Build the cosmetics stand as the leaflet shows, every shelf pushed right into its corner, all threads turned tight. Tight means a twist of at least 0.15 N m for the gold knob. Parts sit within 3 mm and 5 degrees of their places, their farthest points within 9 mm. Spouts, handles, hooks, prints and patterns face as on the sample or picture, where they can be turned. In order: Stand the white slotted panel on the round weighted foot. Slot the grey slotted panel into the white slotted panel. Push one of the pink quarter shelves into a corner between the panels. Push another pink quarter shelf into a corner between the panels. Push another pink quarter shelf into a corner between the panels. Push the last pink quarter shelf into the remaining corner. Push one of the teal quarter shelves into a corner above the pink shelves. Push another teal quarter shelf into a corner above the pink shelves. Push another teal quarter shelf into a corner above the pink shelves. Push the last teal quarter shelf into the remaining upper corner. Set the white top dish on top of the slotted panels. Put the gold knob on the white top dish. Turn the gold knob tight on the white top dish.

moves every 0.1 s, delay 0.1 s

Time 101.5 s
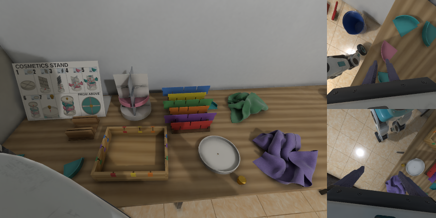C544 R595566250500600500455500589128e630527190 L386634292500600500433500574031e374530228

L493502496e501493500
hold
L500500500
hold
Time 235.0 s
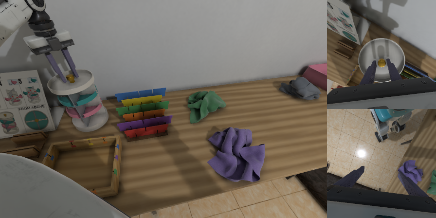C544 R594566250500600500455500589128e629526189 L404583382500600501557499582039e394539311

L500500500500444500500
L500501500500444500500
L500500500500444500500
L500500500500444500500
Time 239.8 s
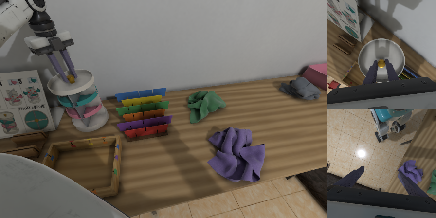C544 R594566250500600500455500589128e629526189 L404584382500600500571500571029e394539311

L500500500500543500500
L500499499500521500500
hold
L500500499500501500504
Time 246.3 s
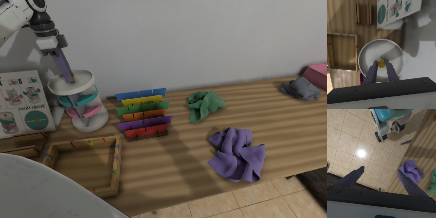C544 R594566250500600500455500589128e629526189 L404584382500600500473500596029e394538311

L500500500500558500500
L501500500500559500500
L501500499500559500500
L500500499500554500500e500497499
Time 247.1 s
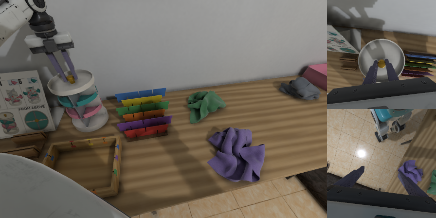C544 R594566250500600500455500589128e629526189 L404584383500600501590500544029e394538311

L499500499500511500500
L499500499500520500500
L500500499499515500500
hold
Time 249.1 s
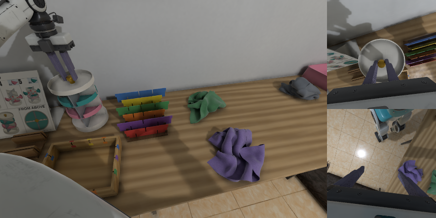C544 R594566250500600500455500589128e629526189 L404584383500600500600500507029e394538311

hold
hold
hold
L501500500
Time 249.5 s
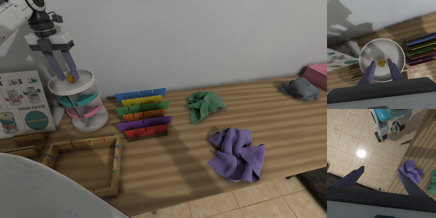C544 R594566250500600500455500589128e629526189 L404583383500600500600500507047e394538311

hold
hold
hold
L500494500
L500487500
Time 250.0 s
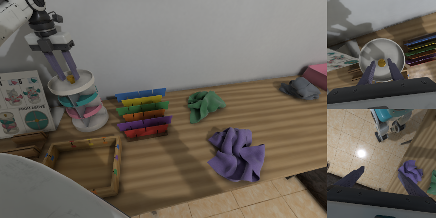C544 R594566250500600500455500589128e629526189 L404583383500600500600500506047e394538311

L501478500
L502474498500501500500
L510479491500505500500
L518488484500509500500
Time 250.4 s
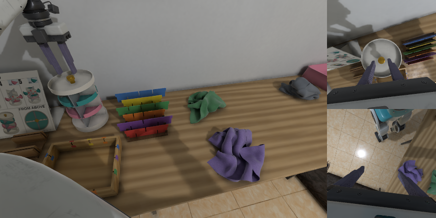C544 R594566250500600500455500589128e629526189 L405575382500600500600500506047e396536313

L526495476500514500500e487500488
L533499471499517500500e486500485
L536500468499518500500e488501487
L537500468499518500500
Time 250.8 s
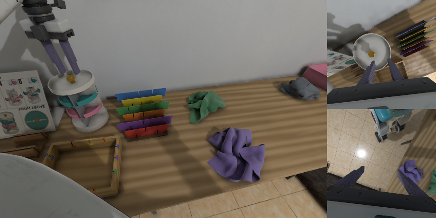C544 R594566250500600500455500589128e629526190 L415571372500600501599500486047e391535308

L535500470499517499500
L531501473499515499500
L523501480499511499500
L514500488499507499500
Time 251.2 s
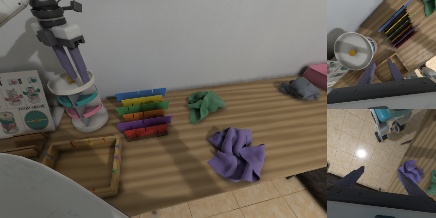C544 R594566250500600500455500589128e629526190 L430571359499600501592501461047e389536305

L506500495
hold
hold
hold
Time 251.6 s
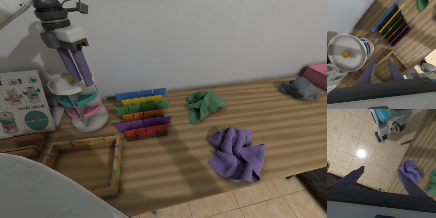C544 R594566250500600500455500589128e629526189 L434571356500600500590500456047e389536305

L501500500
hold
L500500500
hold
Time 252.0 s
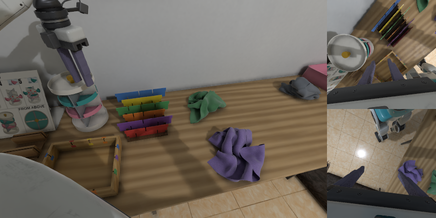C544 R594566250500600500455500589128e629526189 L434571356500600500590500456047e389536305

hold
hold
hold
hold
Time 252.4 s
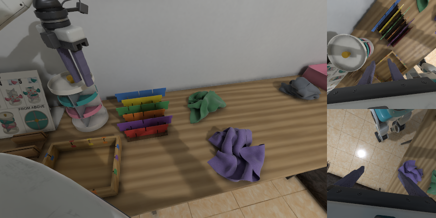C544 R594566250500600500455500589128e629526189 L434571356500600500590500456047e389536305

hold
hold
hold
hold
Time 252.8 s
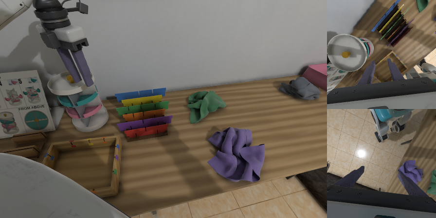C544 R594566250500600500455500589128e629526189 L434571356500600500590500456047e389536305

done
